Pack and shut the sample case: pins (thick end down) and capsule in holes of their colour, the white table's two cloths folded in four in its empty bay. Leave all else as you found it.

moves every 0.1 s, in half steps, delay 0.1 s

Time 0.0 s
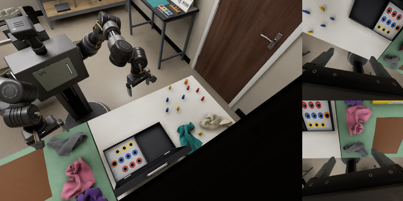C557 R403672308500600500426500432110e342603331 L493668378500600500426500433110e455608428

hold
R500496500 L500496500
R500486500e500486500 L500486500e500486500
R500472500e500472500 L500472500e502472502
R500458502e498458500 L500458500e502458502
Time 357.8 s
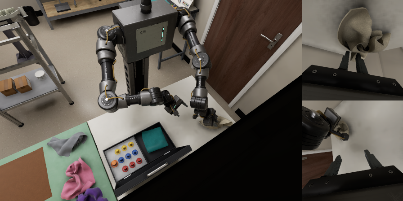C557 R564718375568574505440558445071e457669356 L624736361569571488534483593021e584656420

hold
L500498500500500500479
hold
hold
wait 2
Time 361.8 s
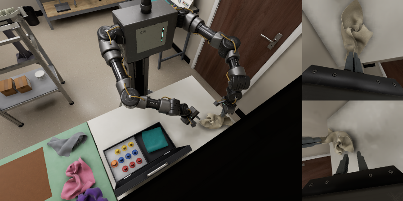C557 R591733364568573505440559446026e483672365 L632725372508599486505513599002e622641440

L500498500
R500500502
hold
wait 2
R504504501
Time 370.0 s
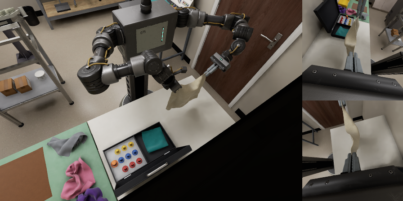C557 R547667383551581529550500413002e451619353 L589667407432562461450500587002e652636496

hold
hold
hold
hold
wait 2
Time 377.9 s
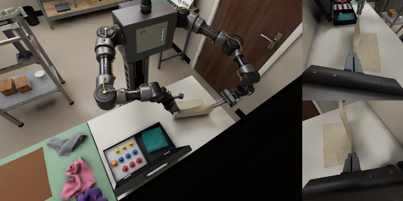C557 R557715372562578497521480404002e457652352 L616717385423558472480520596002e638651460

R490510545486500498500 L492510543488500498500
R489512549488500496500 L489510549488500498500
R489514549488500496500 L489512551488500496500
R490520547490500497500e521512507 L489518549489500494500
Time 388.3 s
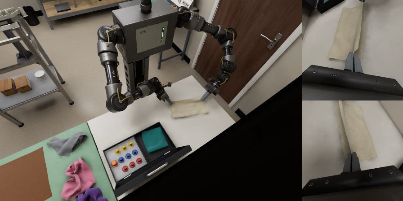C557 R551740402567570474517451414004e463682363 L610742413443566451483548586002e649667504

hold
hold
hold
hold
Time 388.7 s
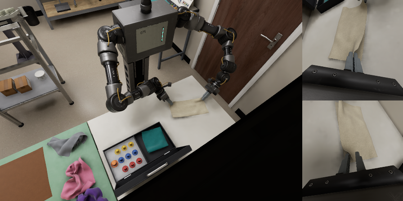C557 R551740402567570473517451414018e463682363 L610742413443566452483548586016e649667504

hold
hold
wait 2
R496496501 L502496502
R492490503 L505492507
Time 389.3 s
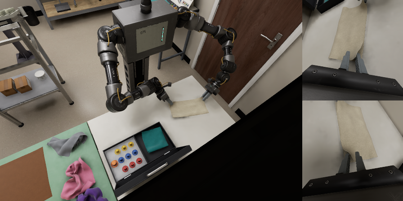C557 R551740402567570473517451414018e463682363 L610742414443566452483548586018e649667505

R483484506 L513484512
R479480509 L518480515
R477476509 L520476517
R477476509 L518478517
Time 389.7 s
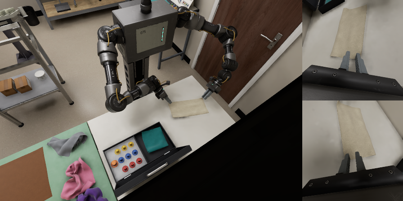C557 R547736404567570474517451414018e462682363 L613738416443566451483548586018e650664508

R483482508 L516482514
R490488503 L511486510
R494494501
Re518496502 L502498500
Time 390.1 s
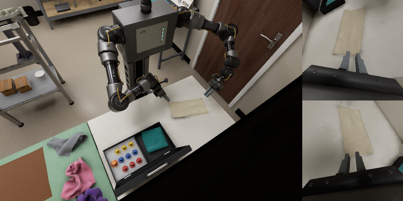C557 R544733405567569474517451414018e467680363 L616735418443566451483549586018e650662510

hold
hold
R500502500
R498500500 L498498500
R496498499502500502500 L498496498502498498500
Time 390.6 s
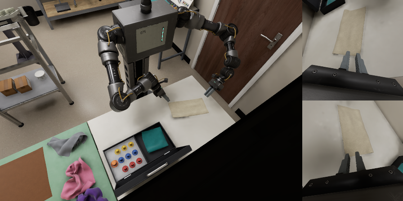C557 R544733405567570473517451414018e468680363 L616735418443566451483548586018e650662510

R492494497504498503504 L497494496505494495506
R487492494503498504500 L493490491505490493500
R479490491505498505508 L491486489508484489507
R475484491505498507500e506462483 L490480485512480487500
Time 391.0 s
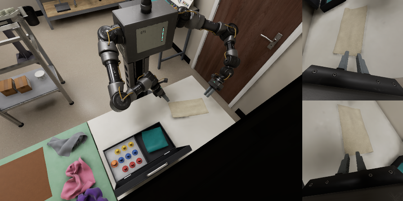C557 R542732404565572476519454413026e469675361 L615733417449570451480546586030e650661510

R469482490509498509506e495454479 L488478482516476486507
R467478490509496509500e491436475 L485476480518474486500
R463480487509496509505e475436472 L485478480520472487507
R464482485509496509500 L485482480520472489500
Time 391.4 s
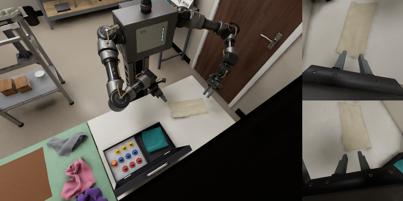C557 R536728402562576481523459411037e466665357 L613729413463579451470539587044e651659505

R464482485509498509505 L483484478519470490506
R465482487509498507500 L483490478519468490500
R466484485507500507504 L483494476517466492506e491488430
R466486485507500507500 L481498477517466494500e488486426
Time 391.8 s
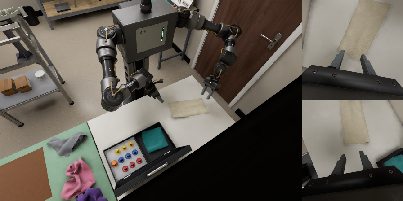C557 R529725399558580487526466410046e458658354 L609727409478587456454530583056e650657493

R466486483507500507505 L481500475515466494505
R468486484507500507500 L481502475515466494500
R468488484505500507504 L481504475515466496505
R468490486505500505500 L479508477514464498500
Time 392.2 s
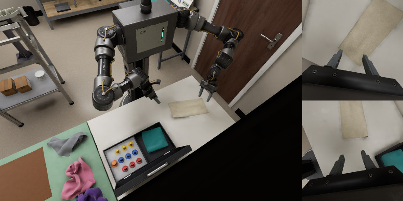C557 R522722396553584491528472408055e449654352 L605727403493593463434524571066e646655478

R472492486505502505500 L479510477514464498505e470492425
R477494489 L479510475514464500500e468478425
R481494489504502503504 L479510475514464500504e466468425
R481494491504500503500 L479510477514464500500e463468428
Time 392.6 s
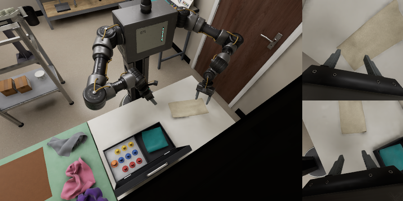C557 R517721393551585492527475407059e441652352 L602729399500595470420518557075e639652463

R483494492503500504503 L479510477512466500505e462470434
R483494492 L477508477512466502500e460470438
R483496492502502502500 L477510479512464504504e456474440
R483494490504502503500 L477508479513464506500e457476446
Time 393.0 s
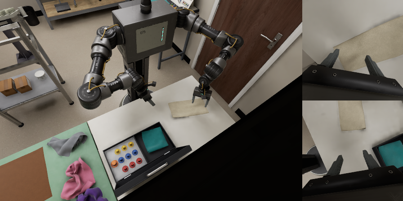C557 R513719391549587494527478406062e436650352 L597731394506598481407513535084e631646450

R481494491504502503504 L477510477511466506505e455478448
R481494491504500503500 L477510477511466506500e454480449
R483494492504500503503 L477508477511466506504e455488456
R483494492503500504500 L477508479511464508500e460496464
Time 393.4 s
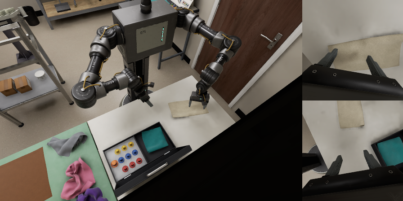C557 R509718390548588496527481406069e431648352 L592733389506599491401507512093e622642440

R485494490 L477506477509466507504e464500471
R485498492502502502500 L478510481507468507500e466502469
R487496494502502502503 L482508483507474507500e471498476
R491494495 L484506486505478505500e476502483
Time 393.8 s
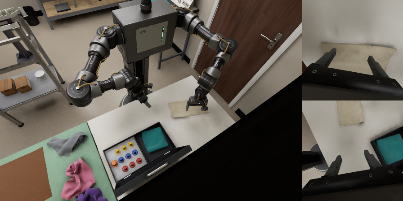C557 R507718388546589497527483405072e427646353 L588735386503600497400502492097e615642434

R492496497502500502500 L489502488503484504503
R494498497 L493502493502490502500
L497502496502494502500
hold
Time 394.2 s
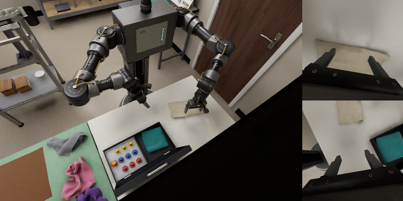C557 R505717387545589498527484405072e425646353 L586736383500600500402500481100e613643432

hold
hold
L502506502
L501514504
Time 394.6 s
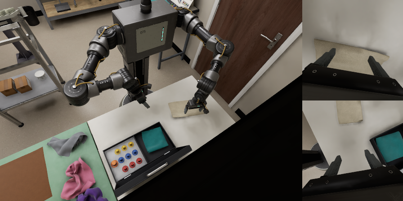C557 R505717387545589498527484405072e425646353 L586736383500600500402500481100e613643432

L503524506500498500500
L505532507
L505536507500498500500
L503536506500498500500
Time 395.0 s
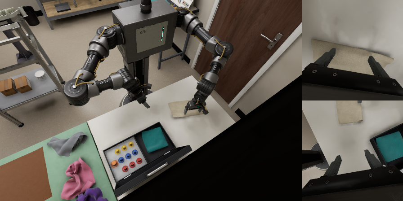C557 R505717387545589498527484405072e425646353 L587743385500600500402500480100e613647433

L502528502
L502522502
hold
L500504500
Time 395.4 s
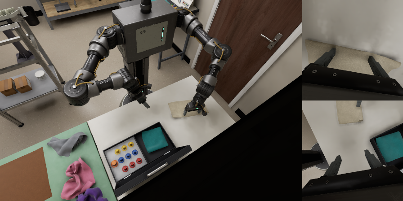C557 R505717387545589498527484405072e425646353 L587746385500600500402500479100e613651433

hold
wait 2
L496502499500502500500
L494500499500506500500
L490500497500510500500
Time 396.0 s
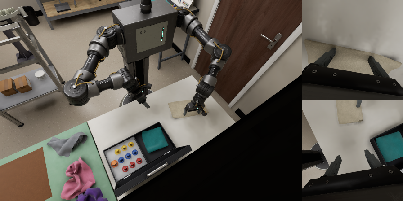C557 R505717387545589498527484405072e425646353 L586746385500600500402500482100e612651433

L488502496500512500500
L488502496500512500500
L488500496500512500500
L488500496500512500500
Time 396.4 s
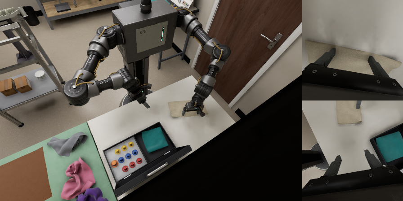C557 R505717387545589498527484405072e425646353 L584746384500600500401500489100e611650432

L489502494500512500500
L489502494500512500500
L488500496500512500500
L488500496498512500500
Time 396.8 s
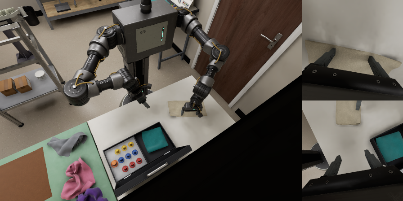C557 R505717387545589498527484405072e425646353 L582746383500600500400500497100e609650430

L488502496498512500500
L488502496500512500500
L488500496500512500500
L490502497500512500500
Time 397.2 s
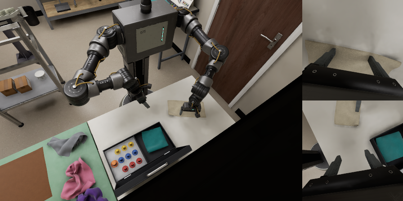C557 R505717387545589498527484405072e425646353 L579746382500600500400500506100e607650429

L490502497500512500500
L488500496500512500500
L488502496500512500500
L488502496500512500500
